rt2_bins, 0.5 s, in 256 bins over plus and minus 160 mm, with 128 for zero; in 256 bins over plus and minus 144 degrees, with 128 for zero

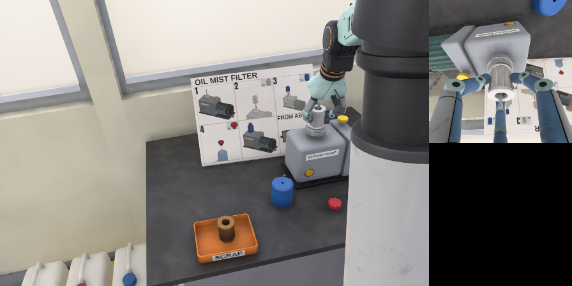R 527 -122 959, 34 -7 -94, 64 74 18, 39, tips 0 -28 146, 25 13 146, -22 13 146. Base. Camera -129 333 1408, 80 -18 -57, -28 -96 -8

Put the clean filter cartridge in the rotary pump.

0 128 128 125 128 128 128 173 128 116 131 143 138 133 115 135 132 128 128 128
